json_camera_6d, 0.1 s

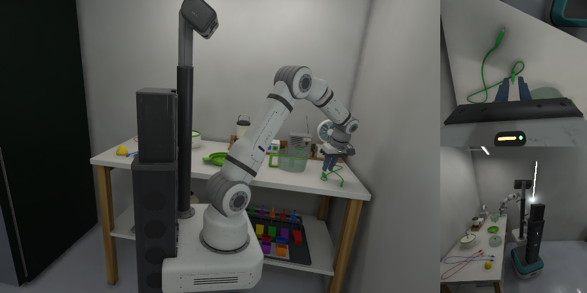R 481 97 1131, -11 84 53, -97 2 -25, 19. Base. Camera 452, 6 -95 -30
{"arm": {"position": [0.481, 0.097, 1.131], "rotation": [0.220, 0.539, -0.813, -0.969, 0.023, -0.247], "gripper": 0.019}, "base": [0.000, 0.000, 0.000]}

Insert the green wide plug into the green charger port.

{"arm": {"position": [0.482, 0.102, 1.135], "rotation": [0.171, 0.540, -0.824, -0.980, 0.007, -0.199], "gripper": 0.019}, "base": [0.000, 0.000, 0.000]}
